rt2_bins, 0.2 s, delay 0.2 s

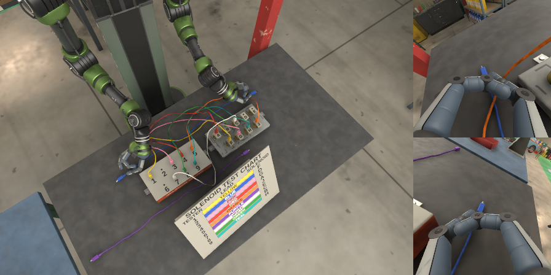R 460 -276 862, 32 -82 -48, -76 -52 39, 1, tips 0 -20 146, 12 -21 98, -12 18 147. L 359 393 860, 9 88 -47, 87 -29 -39, 0, tips 0 19 146, 12 22 98, -12 -18 147. Base. Camera 881 -116 1979, -33 18 -93, 46 89 1

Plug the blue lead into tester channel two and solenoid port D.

0 131 120 123 128 128 128 253 128 128 128 128 128 128 128 128 128 129 132 125 128 128 128 254 128 128 128 128 128 128 128 128 128 128 128 128
